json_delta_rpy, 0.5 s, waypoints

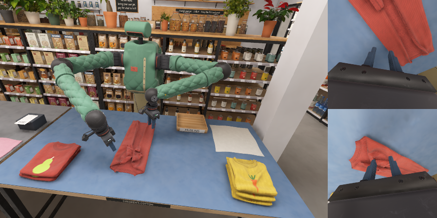R 896 16 109, -21 17 -96, -71 -70 4, 35. L 696 200 132, 0 -2 -100, -77 -64 2, 35. Base. Camera 1505 323 711, -87 -5 -49, -9 100 5

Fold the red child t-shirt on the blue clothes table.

{"right": {"position": {"x": 37.6, "y": 8.2, "z": -14.8}, "rotation": {"roll": -2.7, "pitch": 0.3, "yaw": -34.0}}, "left": {"position": {"x": 181.6, "y": -4.1, "z": -34.4}, "rotation": {"roll": -6.6, "pitch": -1.5, "yaw": -33.6}}}
